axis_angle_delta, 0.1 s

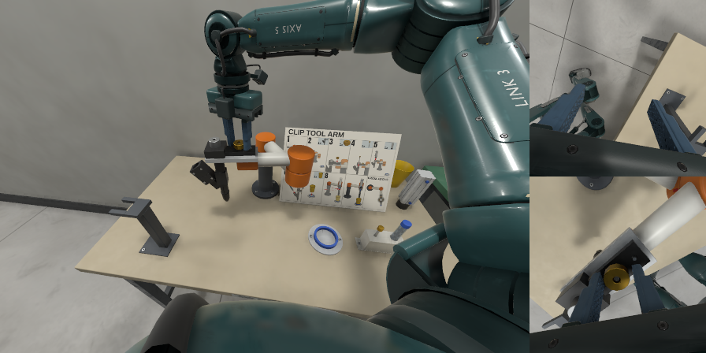R 491 -117 344, -1 0 -100, -75 -66 0, 36. L 350 381 295, 0 -1 -100, 94 -33 1, 78. Base. Head -22 41. Camera 108 -32 567, 70 -28 -65, -37 -93 0

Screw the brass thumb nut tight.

right position: 0.0 0.0 0.0; rotation: -0.42 -0.15 -0.90 0.2; gripper: 3.9
left position: 0.0 0.0 0.0
base: 0.0 0.0 0.0
